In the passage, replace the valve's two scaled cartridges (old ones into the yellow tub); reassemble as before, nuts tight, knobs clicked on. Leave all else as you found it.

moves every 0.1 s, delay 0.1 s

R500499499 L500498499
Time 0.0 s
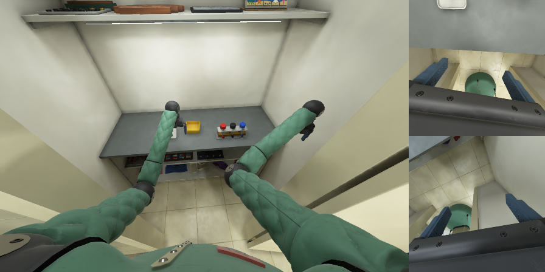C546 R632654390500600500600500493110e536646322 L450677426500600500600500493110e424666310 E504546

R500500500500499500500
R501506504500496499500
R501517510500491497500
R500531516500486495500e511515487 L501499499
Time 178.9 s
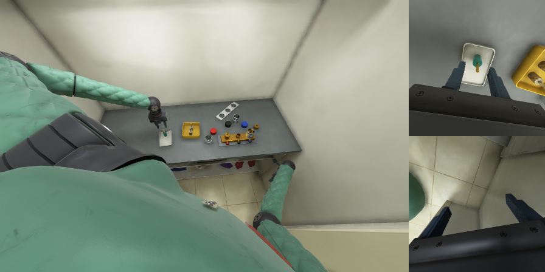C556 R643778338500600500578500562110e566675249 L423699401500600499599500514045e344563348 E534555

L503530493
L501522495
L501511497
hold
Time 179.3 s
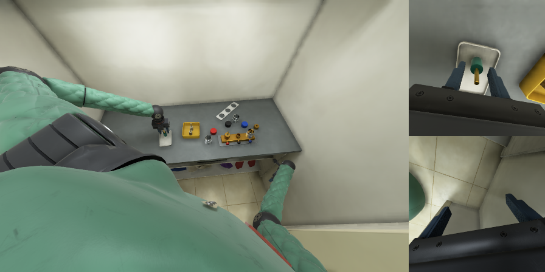C556 R643778338500600500578500562110e567675249 L424712399500600499599500514045e345573347 E534555

hold
hold
L500498499500500500460
L500498499500500500460
L500498499500500500460
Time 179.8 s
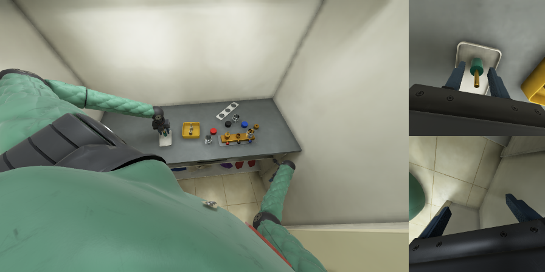C556 R643778338500600500578500562110e567675249 L425712399500600499599500514043e345573347 E534555

L500498499500500500467
hold
hold
L500496498
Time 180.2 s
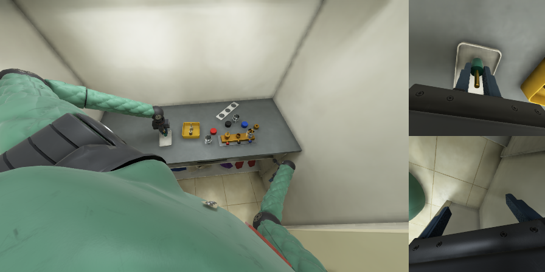C556 R643778338500600500578500562110e567675249 L425712399500600499599500514023e345573347 E534555

L501482498
L505467498
L519461498
L536464496
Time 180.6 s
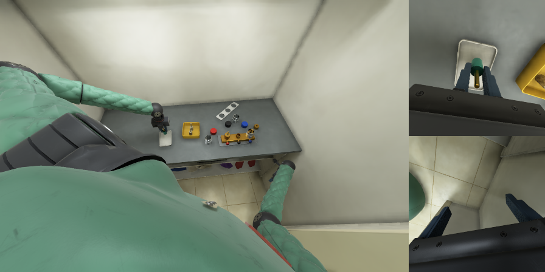C556 R643778338500600500578500562110e567675249 L426703399500600499599500514023e345567348 E534555

L547470496
L551476496
L554480496
L554482496
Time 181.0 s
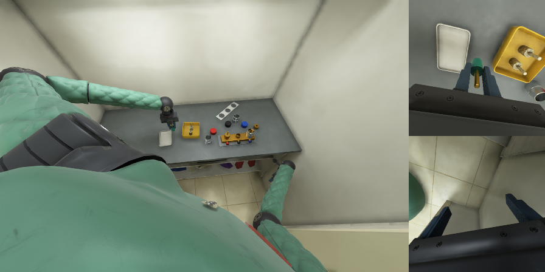C556 R643778338500600500578500562110e566675249 L446692398500600499599500514023e346573349 E534555

L555485495e524548510
L555486495501500500500e529548512
L555487495e533548512
L555489495e538548513
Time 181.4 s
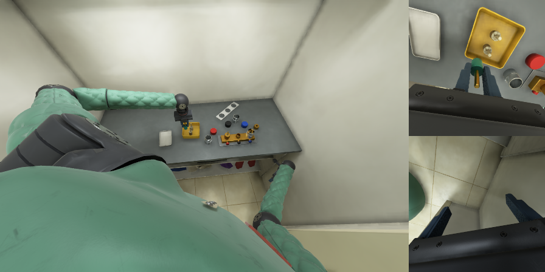C556 R642779338500600500578500562110e566675249 L472686396500600500599500514023e358596354 E534555

L557490495
L556491495
L557491495
L556492496
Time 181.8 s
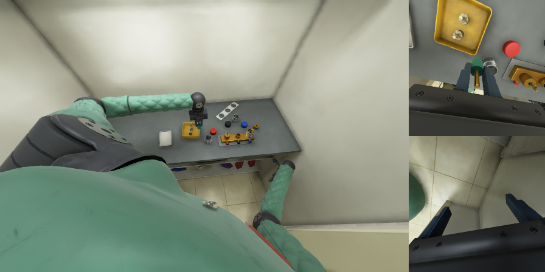C556 R642779338500600500578500562110e566675249 L496682395500600500599500514023e376614359 E534555

L556494495
L556495495
L558496494
L557497495e557523512
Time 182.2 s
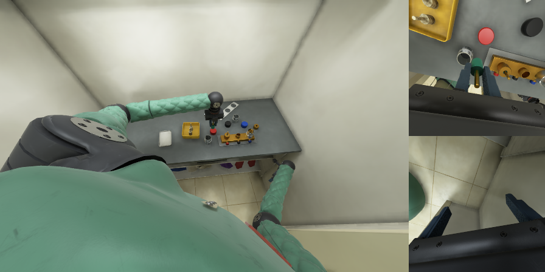C556 R642779338500600500578500562110e565675249 L520681393500600499599500514023e397627364 E534555

L556500495e557519511
L556501495
L555504495
L554508495
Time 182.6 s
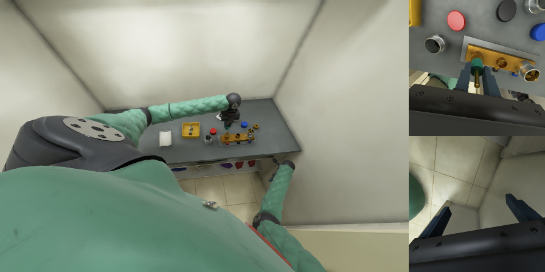C556 R641779338500600500578500562110e565675248 L540682392500600499599500514023e414633367 E534555

L549517495
L540524496
L524527497
L508524498
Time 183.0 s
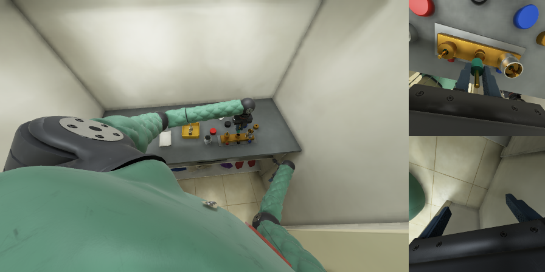C556 R641779338500600500578500562110e564675248 L560692390500600499599501514023e436641366 E534555

L499515499
Le504500501
hold
hold
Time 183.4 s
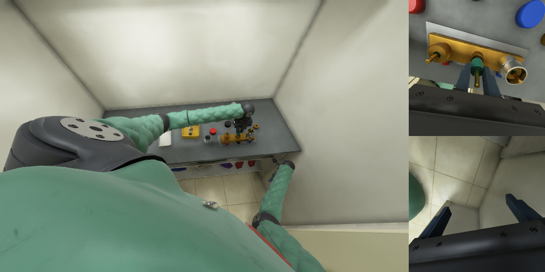C556 R641778338500600500578500562110e564675248 L560696391500600500599500514023e436642365 E534555

L501502499
L501505499
L500508499
L500508499
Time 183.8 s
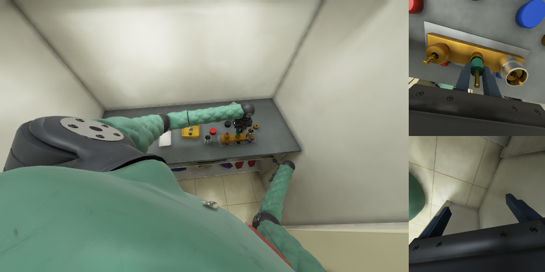C556 R641779338500600500578500562110e564675248 L560699391500600500599500514023e436643365 E534555

L500504498
L500501498
hold
hold
L500503499
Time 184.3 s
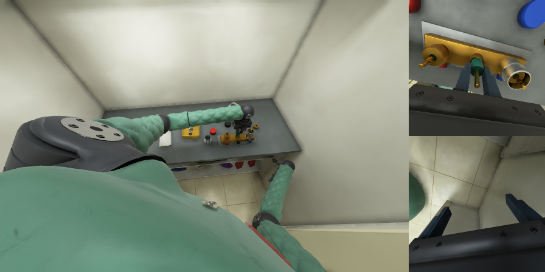C556 R641779338500600500578500562110e564675249 L560700391500600500599500514023e437643364 E534555

L500507498
L500509498
L500510498
L500511498
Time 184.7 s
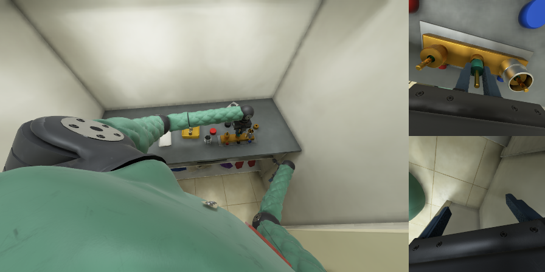C556 R641779338500600500578500562110e564675249 L560702391500600500599500514023e437644364 E534555

L500510498
L500507498
L500504498
L500501498
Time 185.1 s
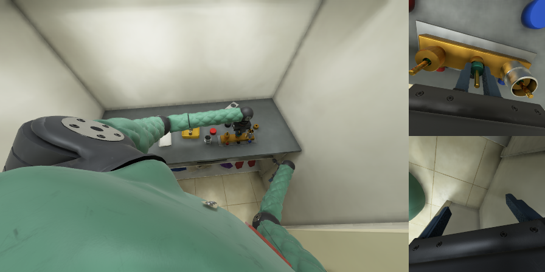C556 R641779338500600500578500562110e565675249 L561705391500600500599500514023e438645363 E534555

L500499498
L500498498
hold
hold
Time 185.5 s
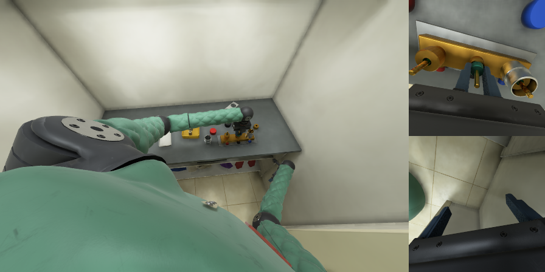C556 R641779338500600500578500562110e564675248 L560705391500600500599500514023e437644363 E534555

L500498498500500500531
hold
hold
hold
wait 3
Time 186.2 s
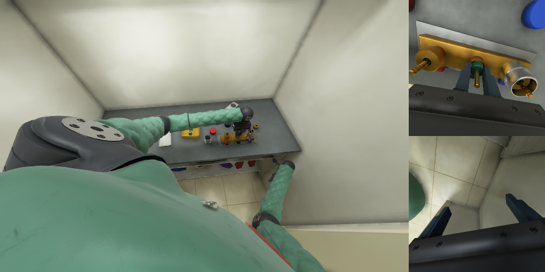C556 R641779338500600500578500562110e564675248 L560705390500600500599500514042e437644363 E534555

hold
L500490499500497500500
L500475499500493500500e504495505
L504463502500489500500e509493508
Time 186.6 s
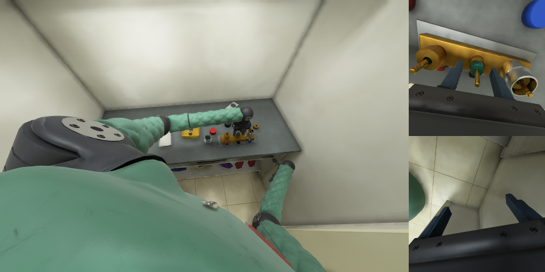C556 R641779338500600500578500562110e564675248 L560702390500600499599500517054e437644364 E534555

L512459507500488500500
L523468513500488500500
L534484521500488500500
L543499526500488500500
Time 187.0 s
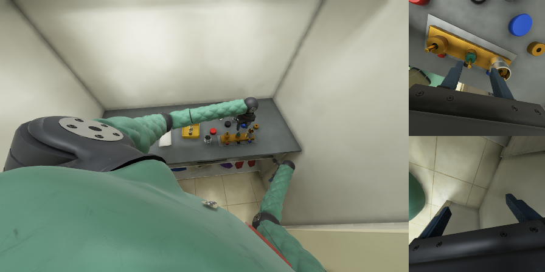C556 R641778338500600500578500562110e565675249 L567688395500600499594500534054e447642366 E534555

L543509527500488500500
L542514526501488500500e555495500
L540519525501488500500e554493499
L538521525501488500500
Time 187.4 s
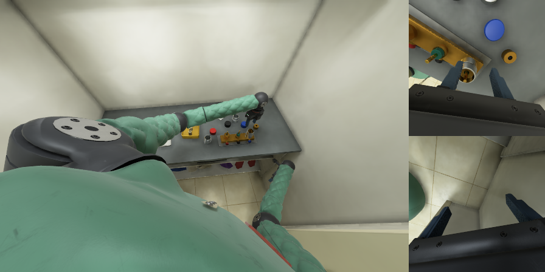C556 R641779338500600500578500562110e564675248 L582692405500600499588501548054e462641366 E534555

L537525523501488500500
L532525519501488500500
L523523514501488500500
L513517508501490499500
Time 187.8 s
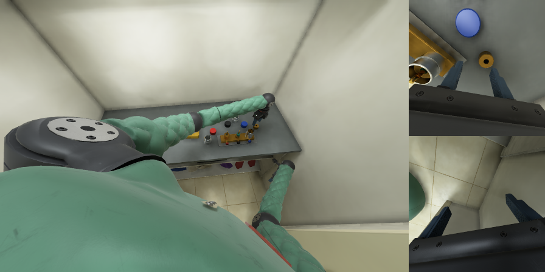C556 R641778338500600500578500562110e563676248 L599703417499600498576501565054e486638363 E534555

L504508502
L499501500
L498498500501500500500
hold
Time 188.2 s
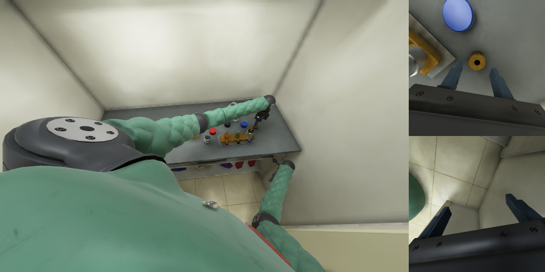C556 R640778338500600500578500562110e563676248 L601707418500600499572500570054e488639362 E534555

L500506499
L500520499
L500527499
L499526499
